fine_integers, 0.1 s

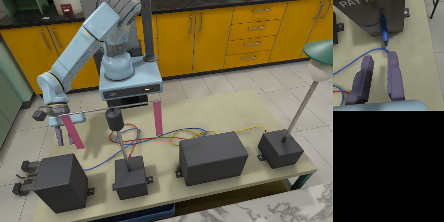R 574 -183 117, 73 0 -69, 1 -100 1, 22. Base. Camera 1054 77 631, -72 12 -68, 20 98 -3
57393,-18323,11684,28845,190,12397,2201,0,0,0

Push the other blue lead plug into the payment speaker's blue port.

55872,-18324,13387,28854,192,12362,2200,-2,-4,0
